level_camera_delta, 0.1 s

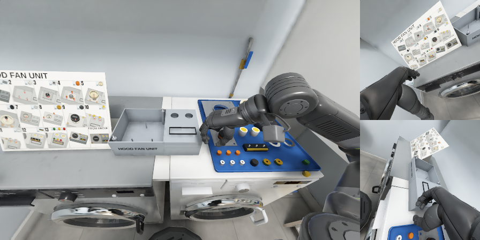R 122 312 245, 0 100 0, -90 0 45, 22, tips 15 28 124, 24 66 125, 6 65 125, -10 40 66, -22 39 59. L -488 239 24, 0 100 0, 25 0 -97, 96, tips 15 12 123, 21 -106 124, 4 -106 125, -13 -107 122, -28 -104 102. Base. Head -20 35. Camera 444, 3 67 74, 100 -5 0

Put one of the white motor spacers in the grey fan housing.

R539541494500483501500t500500500i500500500m500500499r500500500l500500500 L500500499 B500500500
